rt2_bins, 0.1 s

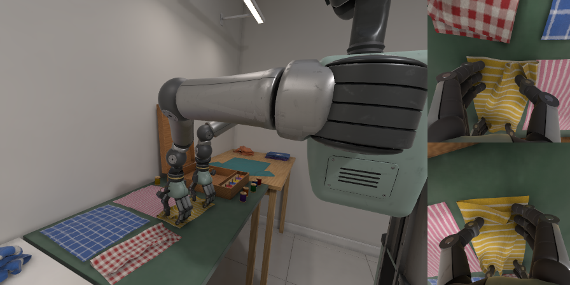R 566 -217 18, 1 0 -100, -99 10 -1, 54, tips 0 -36 144, 23 31 146, 0 35 146, -23 38 145. L 578 -47 17, 0 0 -100, 100 -10 0, 59, tips 0 39 144, 23 -33 146, 0 -38 146, -23 -31 146. Base. Camera 114 557 437, 45 -88 -16, -88 -47 5

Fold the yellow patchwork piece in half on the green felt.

0 127 128 128 128 128 128 230 128 138 123 128 122 126 128 123 126 128 123 126 127 128 128 128 128 128 208 128 117 125 128 134 127 128 134 127 128 134 127 128 128 128
